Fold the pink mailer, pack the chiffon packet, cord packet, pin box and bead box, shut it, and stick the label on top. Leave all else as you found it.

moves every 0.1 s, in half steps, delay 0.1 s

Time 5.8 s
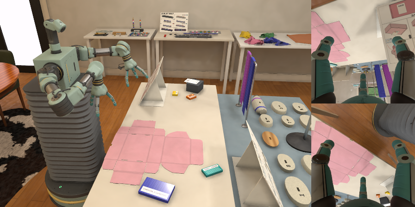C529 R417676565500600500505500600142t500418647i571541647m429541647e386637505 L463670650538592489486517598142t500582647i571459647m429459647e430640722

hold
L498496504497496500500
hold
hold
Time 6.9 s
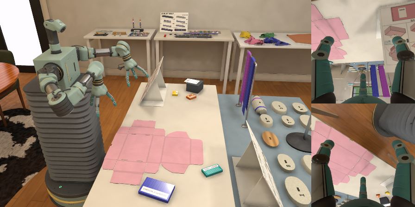C529 R417676565500600500505500600142t500418647i571541647m429541647e386637505 L463669651539591489479520596142t500582647i571459647m429459647e430640722

R540514502499488496500t500502500i499499500m501499500 Lt500498500i498501500m502501500
R582530501498474491500t500510500i492495500m508495500 Lt500490500i491505500m509505500
R617544501498462489500t500512500i490494500m510494500 Lt500488500i490506500m510506500
R627546500499460487500t500510500i491495500m509495500 Lt500490500i490506500m510506500
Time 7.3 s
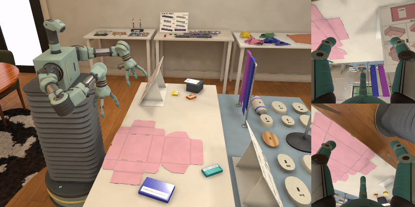C529 R425679565502600500496500600134t500425647i565537647m435537647e387638507 L463669651539591489479520596134t500575647i565463647m435463647e430640722

R627544500498460486500t500507499i491495499m509495499 Lt500493500i491505500m509505500
R626544499498460486500t500506500i491495500m509495500 Lt500494500i490506500m510506500
R625544500498460486500t500505500i490495500m509495500 Lt500495500i490506500m510506500
R625546500498460486500t500506500i490494500m510494500 Lt500494500i490506500m510505500
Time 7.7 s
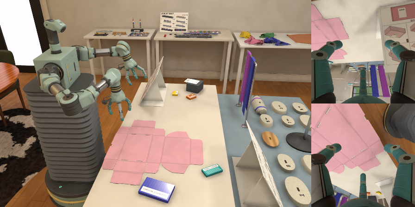C529 R447687565509600501473502596110t500435647i554531647m446531647e395641512 L463669651539591489479520596109t500565647i553470647m447470647e430640722

R626546499498460486500t500507500i490494500m510494500 Lt500493500i490506500m510506500
R626546499498460486500t500508500i490494500m510494500 Lt500492500i490506500m510506500
R626546499498460486500t500508500i490494500m510494500 Lt500492500i490506500m510506500
R626546499498462486500t500508500i490494500m510494500 Lt500491500i490506500m510506500
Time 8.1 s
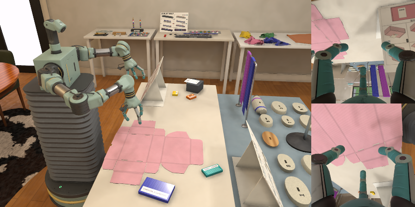C529 R469696565516599503451505587086t500444647i542524647m458524647e403644519 L463669651539591489479520596084t500556647i541477647m459476647e430640722

R626544499499462484500t500508500i490494500m511494500 Lt500491500i489506500m511506500
R626544499499462484500t500509500i491495500m510495500 Lt500491500i495503500m505503500
R619542500498462486500t500512500i495497500m505497500 Lt500488500i495503500m505503500
R613540500498464486500t500512500i496498500m503498500 Lt500488500m503502500
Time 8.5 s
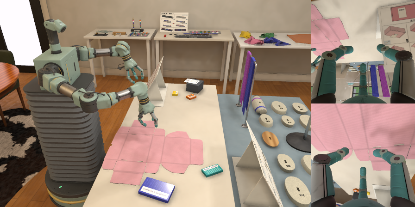C529 R491704564522597507434510574060t500455647i530517647m470517647e411648530 L463669651539591489479520596061t500545647i531482647m469482647e430640722

R584528500498472489500i499499500 Lt500498499i497501499m503502499
R547514501t500506498i490494497m510494497 Lt500493498i489506497m511506497
Rt500504500i499500500m501500500 Lt500495500i499500500m501500500
Rt500506499i493496498m507496498 Lt500492499i493504498m507504498
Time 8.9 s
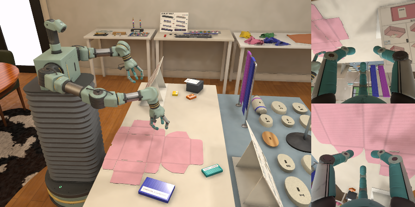C529 R504709564525596509424514563044t500466646i524514646m476514646e419650544 L463670651539591489479520596044t500535646i524486645m476486645e430640722

Rt500501501i504502501m496502501 Lt500499501i504498501m496498501
Lm496498501
hold
hold
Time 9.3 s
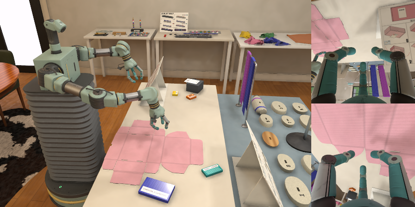C529 R504709564526596509424514563046t500468647i526515646m474515646e419650544 L463669651539591489479520596046t500532647i526485646m474485646e430640722

R496494504i501501500m499501500
hold
R494494503
hold
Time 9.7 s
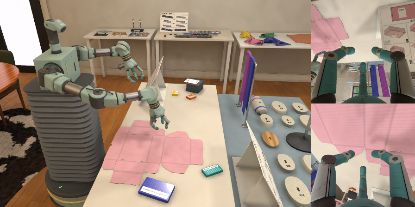C529 R504709565526596509424514563048t500468647i528516646m472516647e419650544 L463669651539591489479520596048t500532647i527484646m473484647e430640722

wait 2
B500496499
B499487497
B497474495
B495460492
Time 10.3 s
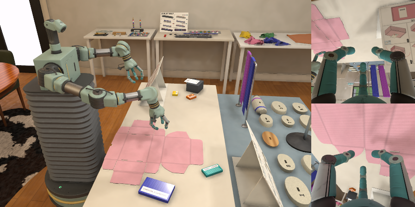C529 R504709563526596509424515563048t500468647i528516646m472516646e419650542 L463670650539591488480521596048t500532647i527484646m473484647e430640720

B494448490
B493440488
B493436487
B493434486
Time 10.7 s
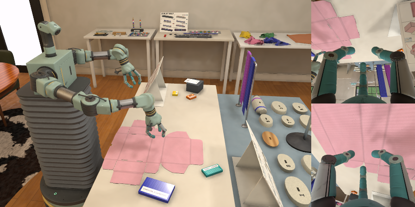C529 R499709539526596509426514565048t500468647i528516646m472516646e413650521 L460669627539591488482520596048t500532647i527484646m473484647e429640698

B493436487
B493440488
B494448490
B495458491
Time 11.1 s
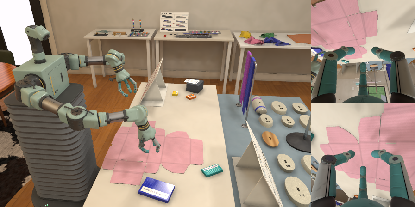C529 R491709508527596508428514568048t500468647i528516646m472516646e405650493 L455669597538591487486520597048t500532647i527484646m473484647e426640670

B497471494
B499485497
hold
hold
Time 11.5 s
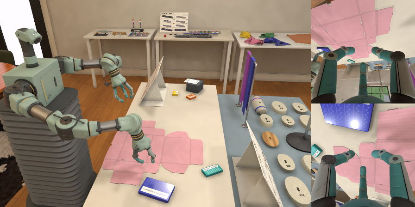C529 R486709491527596508429514569048t500468647i528516646m472516646e400650479 L452669581538591486487520597048t500532647i527484646m473484647e425640656

hold
hold
hold
hold
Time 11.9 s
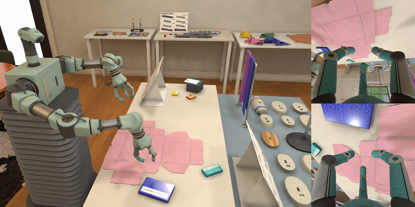C529 R487709494527596507429515569048t500468647i528516646m472516646e400650479 L453670583538591485487521597048t500532647i527484646m473484647e425640656

hold
hold
hold
hold
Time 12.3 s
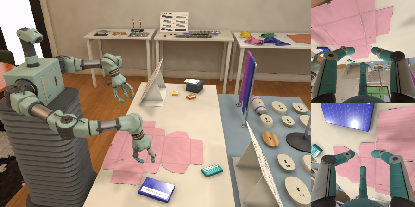C529 R487709492527596507429514569048t500468647i528516646m472516646e400650479 L452669582538591486487520597048t500532647i527484646m473484647e425640656

hold
hold
L526524511e497508511
L557550521e493512522
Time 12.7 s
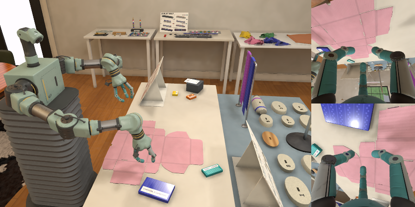C529 R487709493527596507429514569048t500468647i528516646m472516646e400650479 L452669582538591486487520597048t500532647i527484646m473484647e425640656

L581572532e490528528
L588576534e491540519
L586576535e491550511
L586578532e494536505
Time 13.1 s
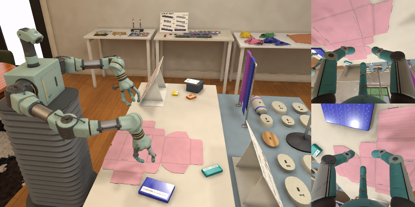C529 R487709493527596507429514569048t500468647i528516646m472516646e400650479 L464679586538592486487520597048t500532647i527484646m473484647e424643660

L585576531
L585574531
L583574532
L586576532
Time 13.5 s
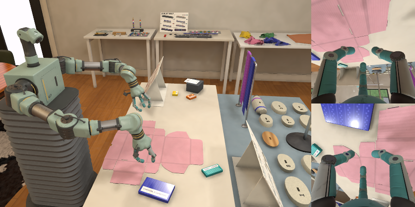C529 R487709493527596507429514569048t500468647i528516646m472516646e400650479 L479693592537592486487520597048t500532647i527484646m472484647e423650661

L586576532
L581572529
L556548522
L526524511
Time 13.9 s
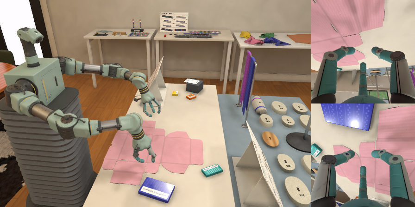C529 R487709493527596507429514569048t500468647i528516646m472516646e400650479 L494706597537592486487520597048t500532647i527484646m472484647e423657656

hold
hold
hold
hold
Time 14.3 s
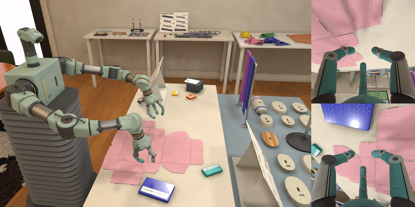C529 R487709493527596507429514569048t500468647i528516646m472516646e400650479 L498710598538592486487520597048t500532647i527484646m472484647e423658654

hold
L497496500
L497496497
hold
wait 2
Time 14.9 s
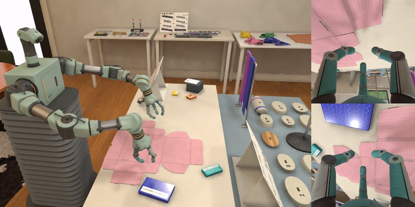C529 R487709493527596507429514569048t500468647i528516646m472516646e400650479 L498710598538591486487520597048t500532647i527484646m472484647e423658654

R505534490502500487500 L509534510496500487500
R511570479505500476500 L522570518493500477500
R511594476507500472500 L522596521489498473500
R508582485507500475500 L515586513490498477500
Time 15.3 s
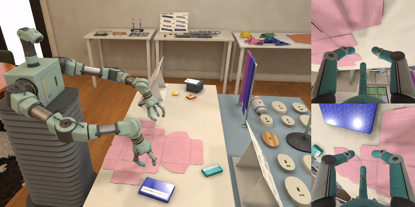C529 R488716491534594509431519569048t500468647i528516646m472516646e399654477 L500717600545588484489523597048t500532647i527484646m472484647e421663655

R502560493504500483500 L504562507494500484500
R497538497 L498542504
R496518501 L497520503499500496500
R497506503
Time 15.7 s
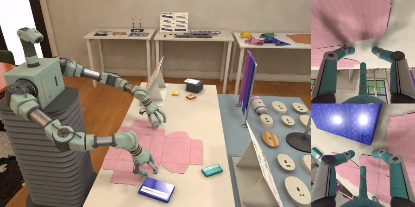C529 R489727489542590511432523570048t500468647i528516646m472516646e394664476 L502728601552583481491528596048t500532647i527484646m472484647e416673657

hold
hold
hold
R488498508 L488500492
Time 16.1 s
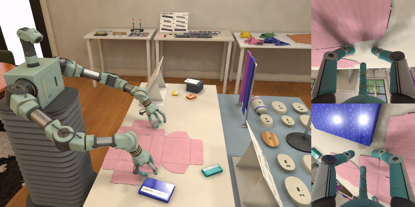C529 R489727489542590511432523570048t500468647i528516646m472516646e394665476 L502728601553583481491528596047t500531646i527484646m472484647e416674657

R475498514 L477500486
R451498518 L452500489
R428498517 L431500498t500502500
R414498513i501501501 L415500507
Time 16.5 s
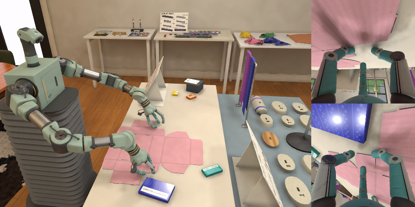C529 R485727491543590511432524570047t500468647i527515646m472516646e392665473 L498728599553583481491528596047t500531646i527484646m472484647e415675658

R409498513 L407500511
R410498514 L406500513e473506554
R410498514i502502501 L406500513i502499501e474502551
R412500513 L406500513e482486552
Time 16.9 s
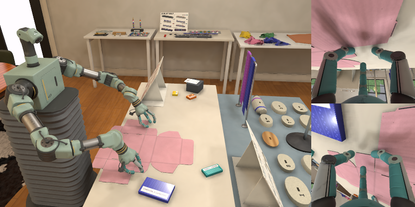C529 R470727493543590511433524570047t500468647i527515646m472516646e381667462 L483728601553582481491528596047t500532646i527484646m472484647e410677668

R416500512i502503501 L410500511t500501501i502499500e492466548
R440500509i502503501 L436500510t500501501e501464534
L464500505
Ri503503501
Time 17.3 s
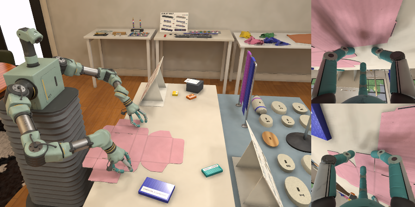C529 R457727495543590511433524570047t500468647i526515647m472516646e371667454 L470728603553582481491528596048t500532647i527484646m472484647e408673677

R499500501
Ri504504501 Li502500501
R500496500 L499496501
R506474495 L507474502500502500500
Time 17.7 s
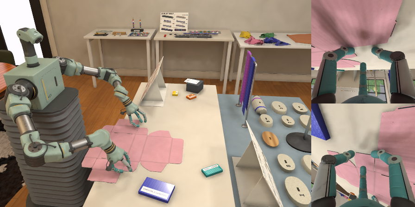C529 R457727495542590511432523570047t500468647i526515647m472516646e371667454 L470728603553583481491528596048t500532647i527484646m472484647e408672677

R510452491501502499500t500496500i508506500m497502500 L515450505500504500500
R513436488506504500500t500494500i509505500m495503500 L520436504500512500500
R506440492511508503500i504501499 L511442501501520501500t500499500i499500500
R494456500521512505500i500499500 L498460491501532501500
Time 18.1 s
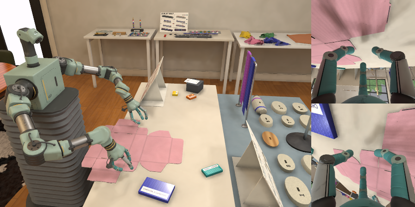C529 R459720493542590512433522571059t500464647i534521647m469518647e371664453 L472721603552583479494528596049t500533647i529484647m472484647e409668678

R481470512529518508500 L488474481501540501500
R465482521535522509500 L477484469501546501500
R453486532536522510500 L474486459503548500500e509484495
R439490540536522510500 L468488450503548500500e513484488
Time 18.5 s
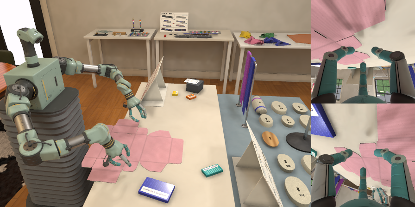C529 R456715495540589522441506580060t500462647i533519647m467519647e369663451 L470717599545584469516527595048t500532647i528484647m472484647e410664680

R430490548538522512500 L464488443501548499500
R421490553539522510500 L462492440501548501500
R415492558539522510500 L460492436501548501500
R408492562538522509500 L465492435501548501500
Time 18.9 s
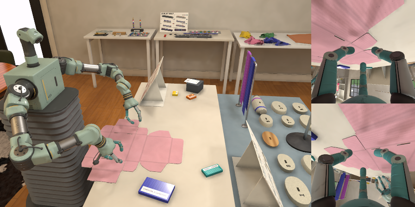C529 R444714504538585537452484586060t500462647i533519647m467519647e361666448 L464715589534584459542526587048t500532647i528484647m472484647e412662677

R404494566536522510500 L465494435501548501500
R401494569536520510500 L469496436501548501500
R400496572538520512500 L471496432501548501500
R399496570538522512500 L473496417501546501500
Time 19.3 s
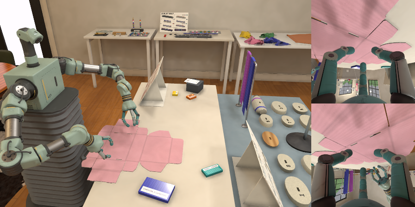C529 R428713515539578549465463586060t500462647i533519647m467519647e349669444 L458715578521585452565525572048t500532647i528484647m472484647e416661671

R400498572539522510500 L468500397501546501500
R403498569538522509500 L466502380503546500500
R406498566538522509500 L466504374503546500500
R412498564538520512500e438520503 L469506377503546500500
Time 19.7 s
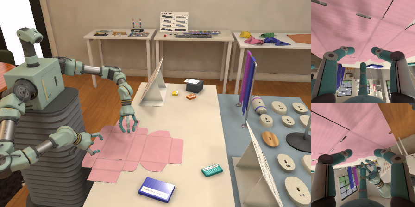C529 R411713527542568560479443579060t500462647i533519647m467519647e337673443 L453715560506586449582525552048t500532647i528484647m472484647e421661657

R415502564536520513500e439526507 L471510385501546501500
R413514565535516514500e440532514 L478514404500548500500
R412530567530512516500e439546523 L482520427500546500500
R425552563529510517500e443554530 L489536458500536500500
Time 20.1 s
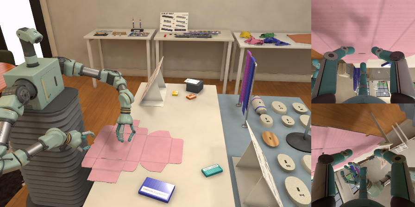C529 R397714537544558569492426567060t500462647i533519647m467519647e326677444 L449718540491586450593525527048t500532647i528484647m472484647e425660636

R447568554528510515500 L494552481500522500500
R476574539523512514500 L497558497
R497568524518512511500 L499548501
R506546513511508506500 L497530503
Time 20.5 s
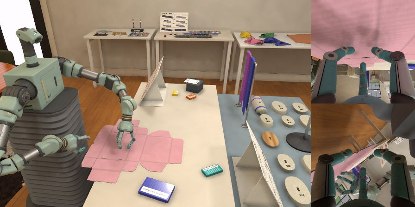C529 R388725546544550574503416555060t500462647i533519647m467519647e316687449 L448726536484586452596525515048t500532647i528484647m472484647e424664626

R505522506506504503500
Lt500502500i501501500
hold
L497508503501500501500t500503501
L497508503i502502500
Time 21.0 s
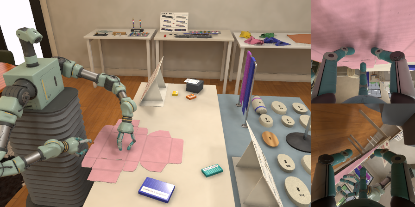C529 R389729547545548575507414551060t500462647i533519647m467519647e315690452 L448728536485586452596524515047t500530646i527483646m472484647e423665626

hold
Lt500504501
Lt500505502i503502501
hold
R501498501 Li503503501
Lt500506502
hold
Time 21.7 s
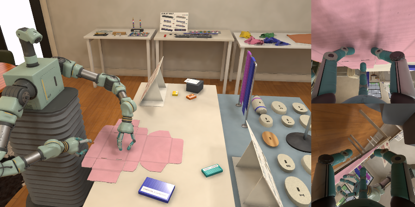C529 R389729547545548575506414551060t500462647i533519647m467519647e315690452 L448728536485587452596524515046t500530646i527483646m472484647e423665625

Lt500506502i504502501
hold
Lt500507502
R510498502500502500500 L497516503
R530496503500506500500 L497528503i505502501
R547492504500508500500e526522514 L497534503t500508502
R551484502500508500500 L497536503i505503501
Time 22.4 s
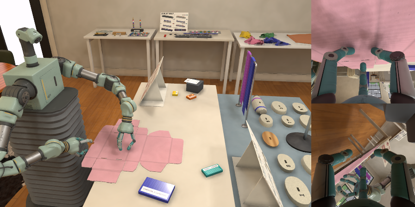C529 R391729547546548575507414551060t500462647i533519647m467519647e316691453 L448728536485587452596524515046t500530646i527483646m472484647e423665625

R544468501499506501500t500502499i497498499m502499499 L494534503t500509503
R533444500494506503500t500507498i491494497m509495498e525516512 L494534503t500510503i506505502
R530426500488506505500t500501500i495497500m504498500e532518514 Lt500511504
R540416499484506504500i500500501m500500501e556514514 Lt500512504
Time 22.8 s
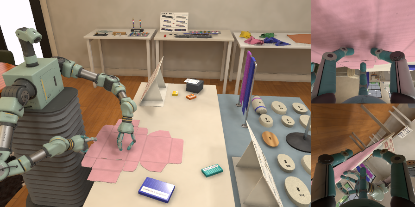C529 R398725547548550572510415552054t500464646i530517646m470517646e321694455 L448728536486587452596524514046t500529645i526482646m472484647e423665625

R555424495481506503500t500507499i494497499m505497499e586506511 Li507506502
R573438491479508503500t500517495i483491493m516490493e609498509 Lt500512504
R584460488477506505500t500518495i483490493m517490493e616492511 Lt500513504i508507503
R590478486476502503500t500520493i482490491m518490491e611486512
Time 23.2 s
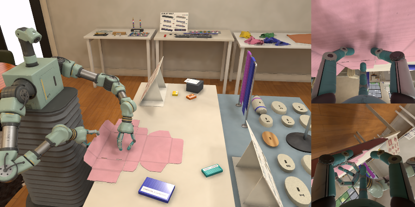C529 R406713546549558565515421559040t500466646i521512644m478513644e332696457 L448728536486587452596524514046t500530646i526482645m472484647e423665625

R587498486476494500500t500515496i491494497m509495497e594480511 Lt500514504
R579514482475488496500t500510498i496498500m504498500 Li509507502
R566526483476482495500t500489506i517510509m483510509 Lt500515503i509508502
R554536486476478495500t500484507
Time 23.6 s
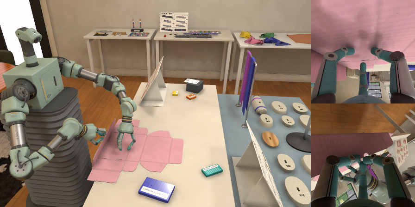C529 R420712544548567557515430570005t500484641i507504639m492504638e349693459 L448728536486587452596524514046t500530646i526483646m472484647e423665625

R540536488480482496500t500482507m487508506 Lt500515503i510508502
Rt500486504 Lt500515503
R512514495496496498500t500487503
Rt500484504
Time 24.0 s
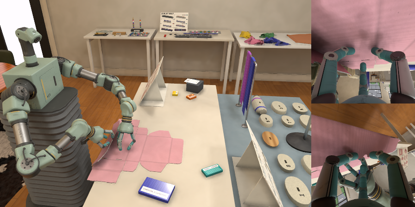C529 R426717542543572554505438578034t500479644i523513646m477514647e355691460 L448728536486587452596524514047t500531646i526484646m472484647e423665625

R496500496501500501500t500477504i504502500m496502500 Li511506502
R473484497507502505500t500475504
R451468496510502508500t500471504i506504500m494503500 Lt500513503
R438452497514502509500t500475502i505503500m495503500 Lt500513504i512506502
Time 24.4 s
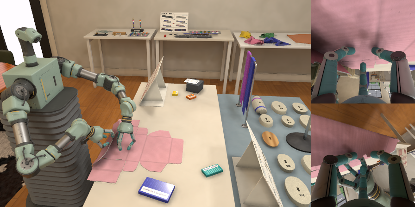C529 R425716543543572555505437578043t500471645i526515647m474515647e354691460 L448728536486587452596524514047t500532646i526485646m472484647e423665625

R439438493511500512500t500484500 Lt500513504i512506502
R447426483508496515500t500494500e496450463
R463434480502494514500t500501500
R478456485t500506500 Li513506502
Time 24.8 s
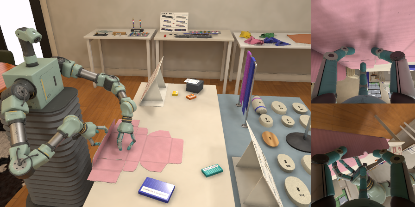C529 R415707542539571559510433574067t500447647i531518647m469518647e351687455 L448728536486587452596524515047t500531646i527484646m472484647e423665625

Rt500509500 Lt500513504
Rt500510500
R500498500500498500500t500510500
Rt500507499 Li514507502
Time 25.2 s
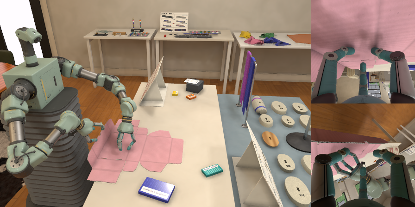C529 R412701540535572560511434574061t500456647i531518647m469518647e352682452 L448728536486587452596524515046t500530646i527483646m472484647e423665625

Rt500504499
hold
Rt500501500 Lt500514503
Li515507502
R503502500
hold
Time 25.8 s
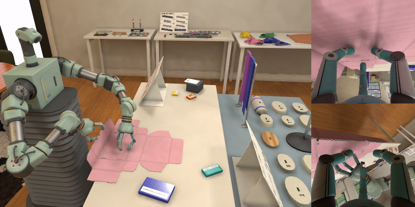C529 R412701540534572560510434574056t500464647i531518647m469518647e352682452 L448728536486587452596524515047t500531646i527484646m472484647e423665625

Li515507502
R501500499
Li516508503
hold
R503498500500498500500t500496500i504502500m496502500 L497532503
R509494498496486496500t500495500i505503500 L497516503
